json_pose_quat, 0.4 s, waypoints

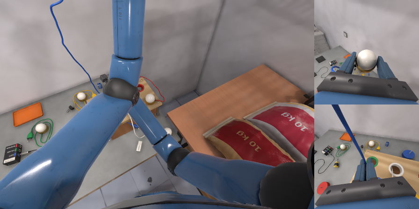R 606 200 1129, 51 64 -58, 78 -62 0, 7. L 644 157 1594, 53 77 -34, 83 -56 1, 61. Base. Head -8 55. Camera 103 -9 1733, 57 -8 -82, -14 -99 0
{"right": {"position": [0.606, 0.200, 1.129], "rotation": [0.201, -0.799, -0.387, -0.414], "gripper": 0.007}, "left": {"position": [0.644, 0.157, 1.594], "rotation": [0.265, -0.724, -0.385, -0.507], "gripper": 0.061}, "base": [0.000, 0.000, 0.000], "head": [-0.139, 0.959]}

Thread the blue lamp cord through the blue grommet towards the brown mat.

{"right": {"position": [0.606, 0.199, 1.126], "rotation": [0.201, -0.799, -0.386, -0.415], "gripper": 0.001}, "left": {"position": [0.643, 0.156, 1.591], "rotation": [0.265, -0.724, -0.383, -0.509], "gripper": 0.051}, "head": [-0.139, 0.958]}
